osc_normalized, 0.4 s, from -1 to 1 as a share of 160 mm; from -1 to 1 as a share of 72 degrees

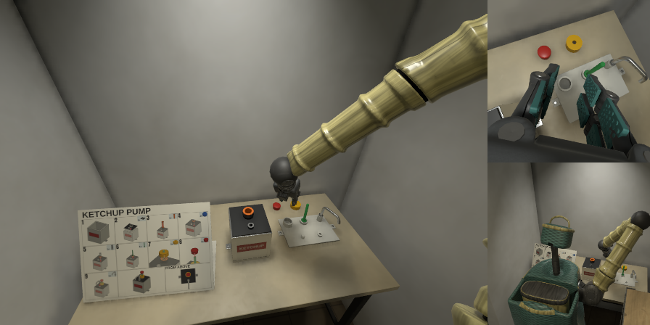R 663 -277 200, 42 -33 -85, -63 -78 0, 38. Camera 139 -14 694, 85 -13 -51, -15 -99 0

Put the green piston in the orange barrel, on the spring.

[0.099, -0.485, -0.162, -0.005, -0.008, -0.169, 0.32]
